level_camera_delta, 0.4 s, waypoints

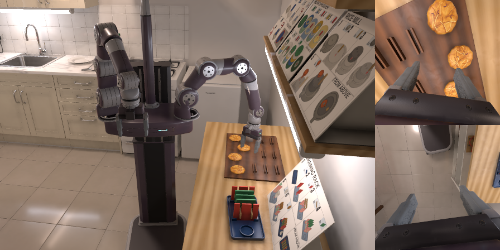R -221 609 1105, 0 100 0, 100 0 4, 94. L 343 899 1456, -8 100 -5, -76 -3 65, 76. Base. Camera 998, 0 46 89, 100 0 0

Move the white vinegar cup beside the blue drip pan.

R500500500500500500500 L534517646505459496500 B500500500
